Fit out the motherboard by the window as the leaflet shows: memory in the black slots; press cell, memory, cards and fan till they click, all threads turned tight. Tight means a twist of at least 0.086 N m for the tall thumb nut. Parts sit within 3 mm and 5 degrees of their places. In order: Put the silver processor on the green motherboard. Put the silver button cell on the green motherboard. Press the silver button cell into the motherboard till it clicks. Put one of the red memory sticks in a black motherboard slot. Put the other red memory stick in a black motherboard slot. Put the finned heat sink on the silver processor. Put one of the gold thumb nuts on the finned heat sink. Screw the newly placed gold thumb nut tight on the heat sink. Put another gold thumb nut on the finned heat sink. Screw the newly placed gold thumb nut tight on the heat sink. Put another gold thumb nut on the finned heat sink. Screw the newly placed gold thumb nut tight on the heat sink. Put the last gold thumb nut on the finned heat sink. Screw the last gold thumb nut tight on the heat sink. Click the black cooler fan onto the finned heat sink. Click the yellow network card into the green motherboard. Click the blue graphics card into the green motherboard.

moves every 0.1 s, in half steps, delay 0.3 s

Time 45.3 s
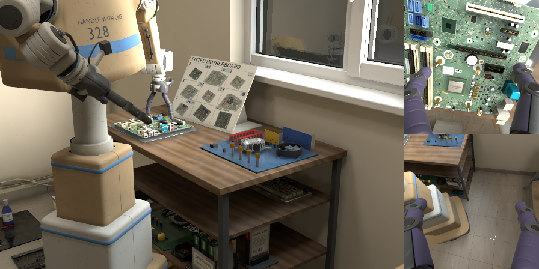C517 R456568518548565559570512430126t500426646i500574647e367516488 L453644788500600500578500437126t500573646i500428647e454577723

hold
L505494497502500501500t500488500i500513500
L514490496506498502500t500487500
L525488493510496501500t500488500i500511500
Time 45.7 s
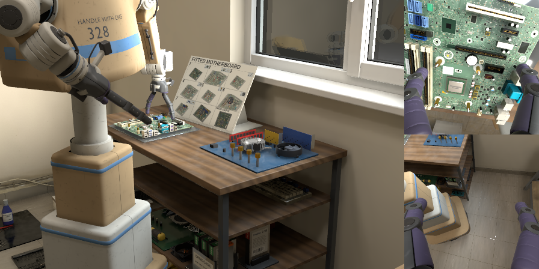C517 R456568518548565559570512430126t500426646i500574647e367516488 L453644788500600500578500437126t500574646i500426646e454577723

L534486489512494501500t500493500i500511500
L546484484515494500500t500495500i500512500
L556484478516494501500t500495500i500511500
L563486474518496501500t500494500i500511500
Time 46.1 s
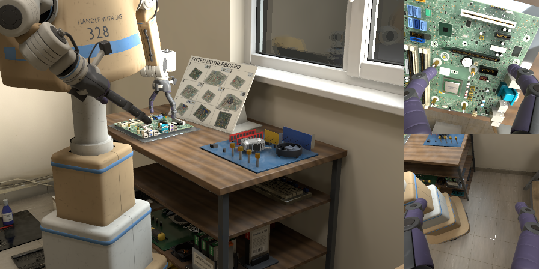C517 R456568518548565559570512430126t500426646i500574647e367516488 L458642786499600506579505439101t500559646i500442647e454580718

L569490470519498499500t500493500i500512500
L569492468515500498500t500492500i500512500
L570494466515502498500t500492500i500512500
L568494465516504496500t500492500i500512500
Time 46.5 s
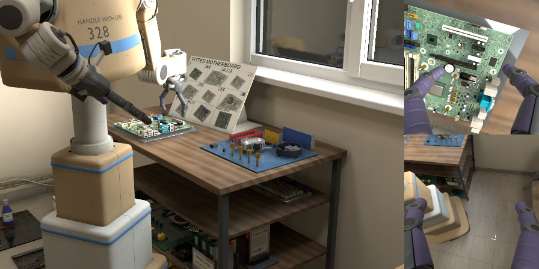C517 R456568518548565559570512430126t500426646i500574647e367516488 L471639781498598520581513443079t500552646i500456647e455584709

L569496463516504494500t500492500i500512500
L567496461514506494500t500492500i500512500
L565496462514508494500t500488500i500512500
L565498462512510493500t500488500i500506500
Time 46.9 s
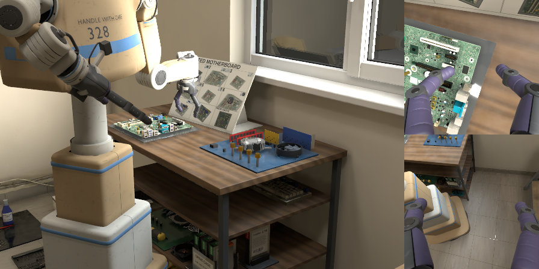C517 R456568518548565559570512430126t500426646i500574647e367516488 L486638774500595531580518443054t500541646i500471647e454586702

L565498462512510493500t500488500i500505500
L563498460512510493500t500488500
L564498458511512491500t500498499i500505498
L562498457509512490500t500496498i500510497
